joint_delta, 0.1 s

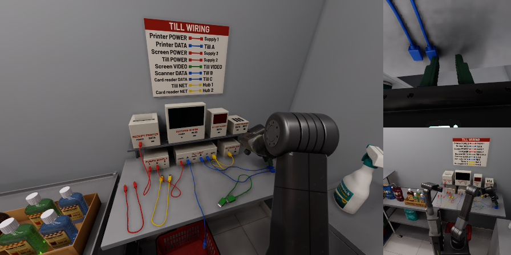R joints -51 39 74 -33 61 86, 556 367 946, 47 -17 -87, 33 94 0, 27. Torso joints 350. Base. Head 60 24. Camera -123 81 1426, 46 79 -41, 86 -51 0

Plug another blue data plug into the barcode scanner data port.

R498509486503503499499 B500500500 E499500
